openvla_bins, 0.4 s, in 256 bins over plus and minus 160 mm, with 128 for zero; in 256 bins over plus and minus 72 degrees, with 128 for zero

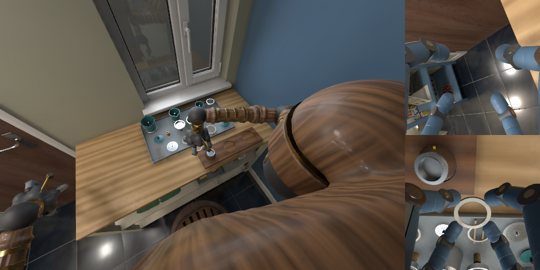R -27 71 825, -1 54 84, -96 -23 13, 51, tips 0 -35 179, 35 0 178, 0 35 178, -35 0 178. L -760 292 650, -63 12 77, 67 -41 62, 90, tips 0 55 179, 54 0 179, 0 -55 179, -54 0 179. Base. Head -29 57. Camera 858, 0 -55 -84

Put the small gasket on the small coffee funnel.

180 135 131 128 128 128 65 128 128 128 128 128 128 128 128 128 128 128 128 129 128 128 128 128 128 117 128 128 128 128 128 128 128 128 128 128 128 128 128 128 128 128 128
